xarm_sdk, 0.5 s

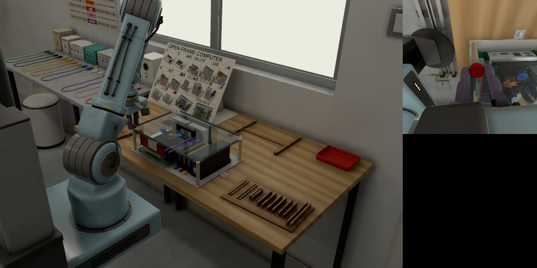R 380 284 113, 0 0 -100, 98 21 1, 22. Base. Camera -356 -781 742, 64 62 -46, 70 -72 0
arm.set_servo_cartesian([380.2, 284.0, 112.8, 179.7, -0.1, 101.9])
arm.set_gripper_position(254)
base.move(0.0, 0.0, 0.0)

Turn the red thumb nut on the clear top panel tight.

arm.set_servo_cartesian([384.1, 294.7, 112.7, 179.8, -0.2, 35.1])
arm.set_gripper_position(198)
base.move(0.0, -0.1, 0.0)
